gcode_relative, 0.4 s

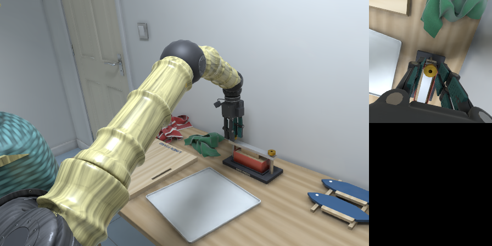R 955 71 132, -1 -1 -100, 99 -15 -1, 36. Base. Camera -14 -638 730, 64 66 -41, 69 -72 -9

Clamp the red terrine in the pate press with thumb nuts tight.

G91 G1 X-0.5 Y0.1 Z0.2 A0.3 B0.1 C44.4 S35.5
